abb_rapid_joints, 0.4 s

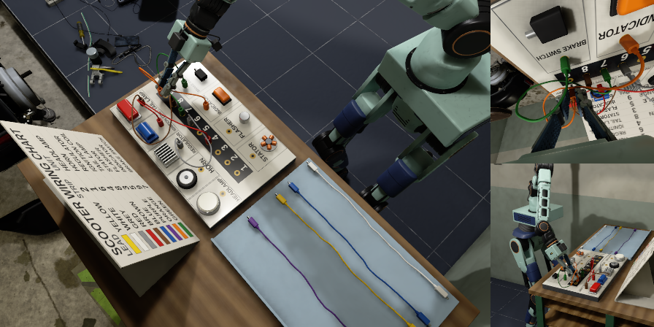R joints 38 56 -12 86 82 39 -117, 606 -384 73, 65 6 -76, -11 99 -2, 14. Torso joints 402. Base. Camera 729 269 945, -21 -35 -91, -87 50 1
MoveAbsJ [37.6,55.6,-11.7,85.9,81.8,38.6,-116.9], vmax, fine, tool0;
g_MoveTo 14.1;
Set_torso [401.6];
Set_base [0.0,0.0,0.0];

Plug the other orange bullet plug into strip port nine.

MoveAbsJ [38.4,55.4,-11.2,87.1,82.7,38.4,-118.8], vmax, fine, tool0;
g_MoveTo 0.0;
Set_base [0.0,-0.1,0.0];
